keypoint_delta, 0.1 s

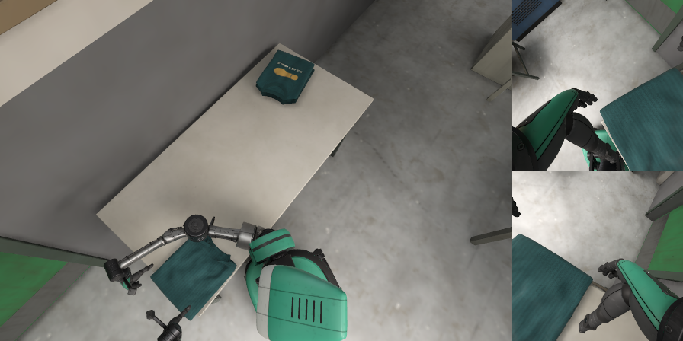R -485 1307 61, 43 84 34, -56 54 -63, 96, tips 15 -12 123, 21 106 124, 4 107 125, -13 107 122, -28 105 102. L -306 1308 -104, 27 84 48, 56 -54 63, 96, tips 15 12 123, 21 -105 124, 4 -106 126, -13 -107 121, -28 -104 102. Base. Camera 2248, 0 92 40, 100 0 0

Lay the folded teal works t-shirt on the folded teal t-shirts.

R500500500500500500500500500t500500500i500500500m500500500r500500500l500500500 L500500500t500500500i500500500m500500500r500499500l500499500 B505502500
